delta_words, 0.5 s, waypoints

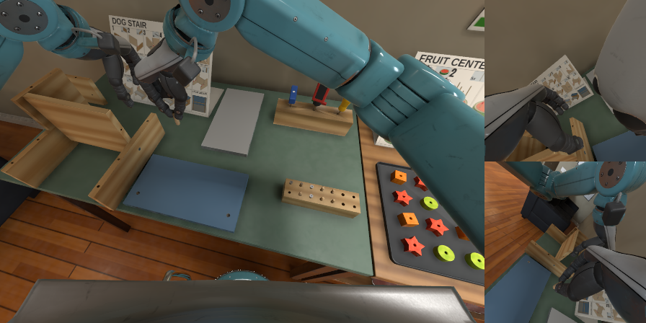R -130 257 285, 0 100 0, -94 0 35, 0, tips 15 38 124, 16 56 125, 7 45 63. L -233 266 366, 0 100 0, -2 0 -100, 58, tips 15 -10 125, 21 -84 125, 4 -83 125. Base. Camera 1368, 0 83 56, 100 0 0

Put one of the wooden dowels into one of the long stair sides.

R right 0 tipaway 0t501511496i502489496m500500500 L right 1 tipaway 0 close 1t500501500i500500500m500501500 B489552644
